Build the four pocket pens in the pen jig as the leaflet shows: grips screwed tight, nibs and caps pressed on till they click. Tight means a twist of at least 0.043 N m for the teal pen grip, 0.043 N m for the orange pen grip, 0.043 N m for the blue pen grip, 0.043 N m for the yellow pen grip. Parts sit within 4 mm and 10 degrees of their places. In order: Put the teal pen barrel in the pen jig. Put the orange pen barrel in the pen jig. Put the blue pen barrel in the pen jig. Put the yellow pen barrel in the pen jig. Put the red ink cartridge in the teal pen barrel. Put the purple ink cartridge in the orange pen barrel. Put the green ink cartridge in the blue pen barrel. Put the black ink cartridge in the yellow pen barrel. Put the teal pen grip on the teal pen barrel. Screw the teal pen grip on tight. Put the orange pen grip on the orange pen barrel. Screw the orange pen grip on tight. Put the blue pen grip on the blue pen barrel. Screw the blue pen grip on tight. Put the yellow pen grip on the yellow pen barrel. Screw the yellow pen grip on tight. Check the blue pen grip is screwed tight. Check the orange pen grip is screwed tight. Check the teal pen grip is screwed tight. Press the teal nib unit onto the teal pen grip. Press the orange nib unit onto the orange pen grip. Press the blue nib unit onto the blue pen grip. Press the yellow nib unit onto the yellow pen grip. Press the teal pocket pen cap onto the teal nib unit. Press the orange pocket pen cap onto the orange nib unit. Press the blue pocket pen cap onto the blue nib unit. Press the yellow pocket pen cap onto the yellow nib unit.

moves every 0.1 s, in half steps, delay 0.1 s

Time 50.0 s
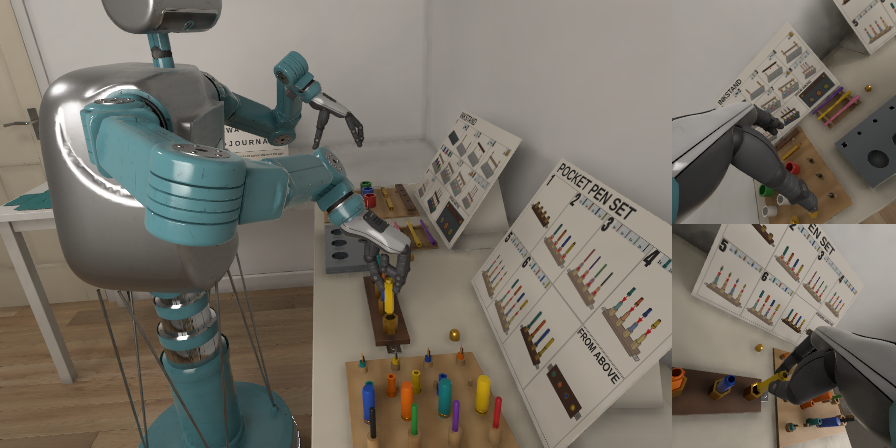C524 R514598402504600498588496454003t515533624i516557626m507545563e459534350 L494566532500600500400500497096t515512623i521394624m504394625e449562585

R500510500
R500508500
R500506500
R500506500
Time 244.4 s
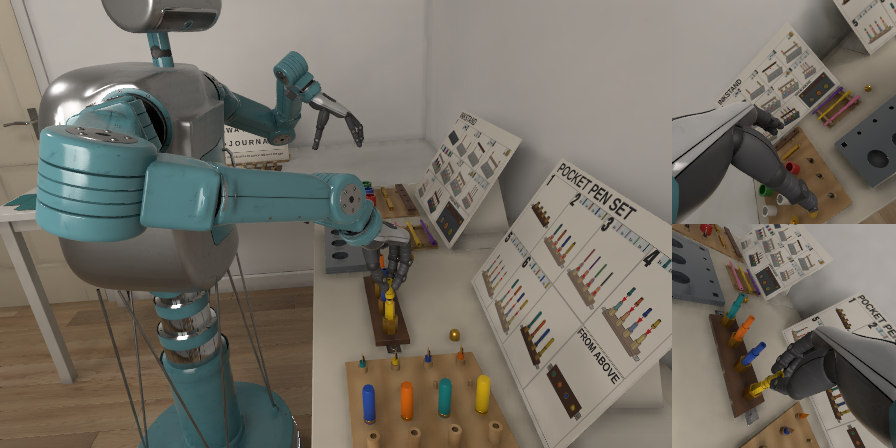C524 R514596402504600504579494561002t515538624i524557625m506553626e442526340 L494566532500600500400500497096t515512623i521394624m504394625e449562585

R500508500
R500506500
R500504500
R500504500
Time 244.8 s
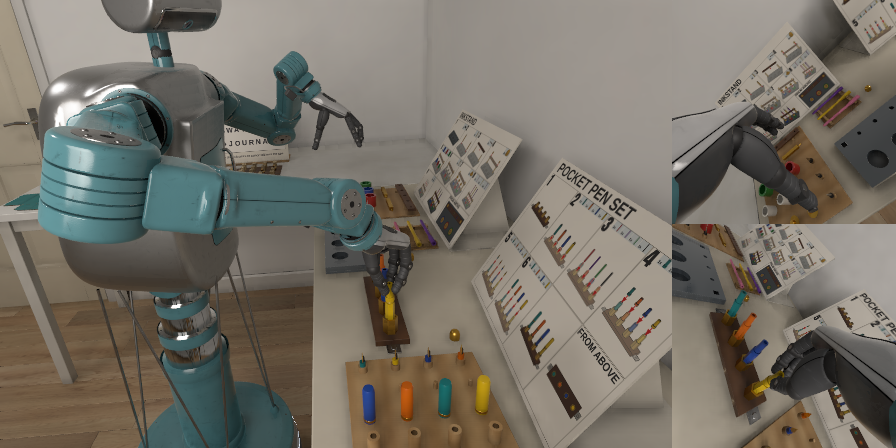C524 R514598402504600505579494561002t515538624i524557625m506553626e442527340 L494566532500600500400500497096t515512623i521394624m504394625e449562585

R500504500
R500506500t499506498i498494498
hold
R500500500t499508497
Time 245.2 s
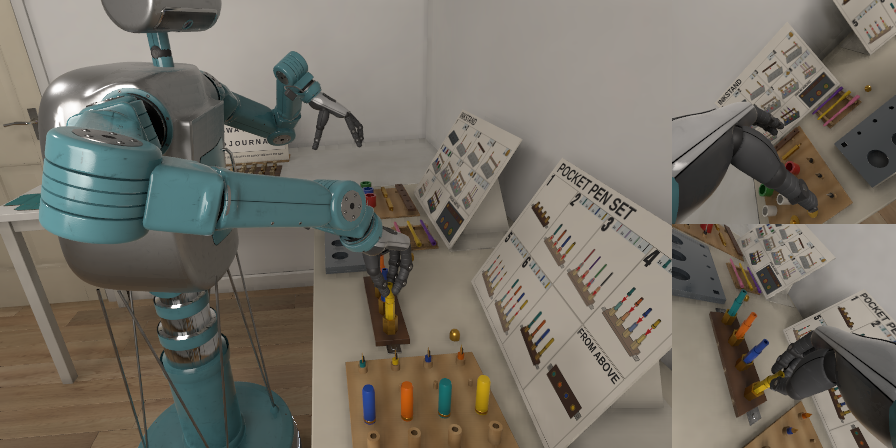C524 R514598402505600505579493561002t514537625i524557625m506553625e442527340 L494566532500600500400500497096t515512623i521394624m504394625e449562585

Rt500510497
Ri499493498
Rt501509497
hold
hold
